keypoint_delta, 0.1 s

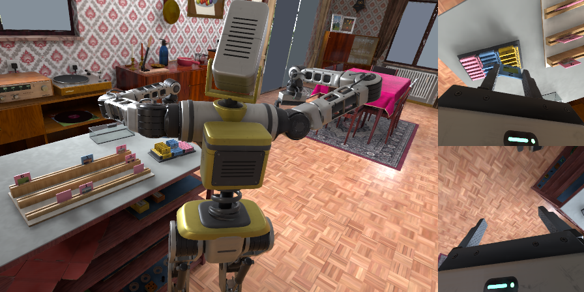R 352 414 1164, 0 100 0, -98 0 -19, 110. L -195 535 1192, -10 99 -3, -95 -11 -28, 47. Base. Camera 684, 5 44 89, 99 -10 0

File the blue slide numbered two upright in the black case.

L515504516509500488492499505 B500500500
